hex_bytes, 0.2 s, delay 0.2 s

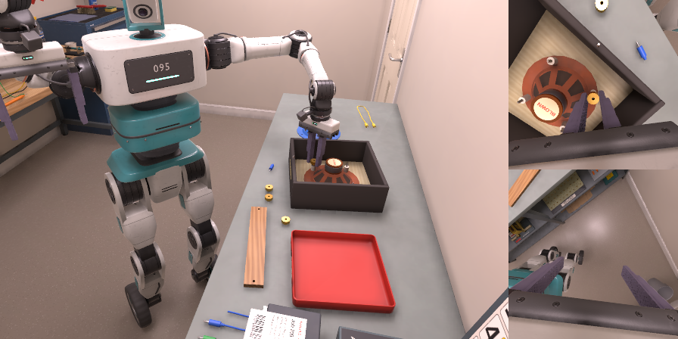R -441 357 700, 0 100 0, -82 0 -57, 128. L 221 660 1053, 0 100 0, -72 0 69, 24. Base. Camera 717, 1 55 83, 100 -2 0

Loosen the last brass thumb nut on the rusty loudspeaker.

8008008008008008000007FC8037FD80580D7D2BB1800800800
